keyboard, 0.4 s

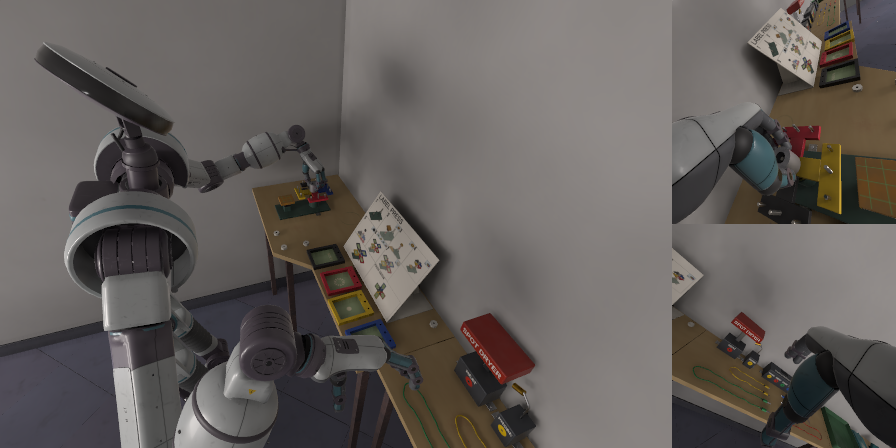R 91 633 308, 34 93 -15, 92 -30 24, 119, tips 21 -14 152, 30 130 154, 6 130 155. L -80 889 1427, 1 100 2, -83 0 56, 28, tips 21 -33 153, 34 -82 155, 8 -81 155. Base. Camera 1019, 2 62 78, 100 -3 0

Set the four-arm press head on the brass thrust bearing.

L> f16 x15
